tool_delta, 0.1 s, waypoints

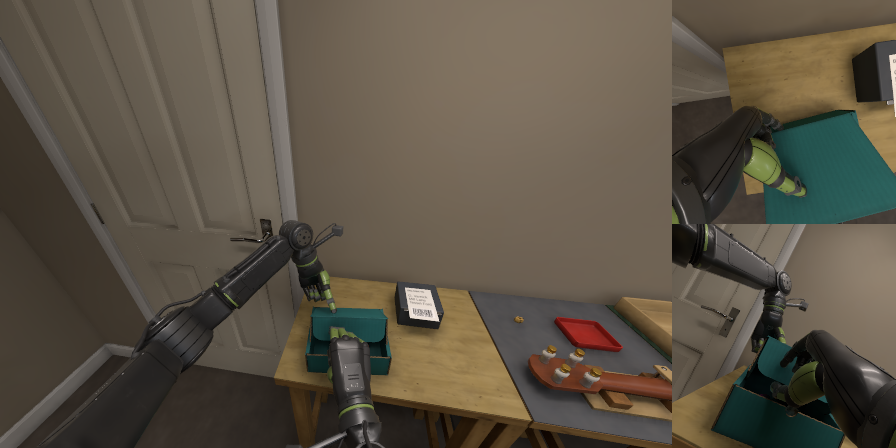R -10 471 313, -23 57 79, 4 -80 60, 15, tips 15 25 124, 15 67 125, 7 43 74, -10 40 66, -22 39 59. L -12 482 424, 41 69 -60, 8 -69 -72, 64, tips 15 10 124, 15 -94 126, 6 -44 74, -10 -41 66, -22 -39 59. Base. Camera 1448, 0 48 88, 100 0 0

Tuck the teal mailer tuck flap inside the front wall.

R498476505513501503501t500500500i500503500m500500500r500500500l501500499 L496503514522501507485t501496501i500506501m500500499r500500500l500500500 B500500500
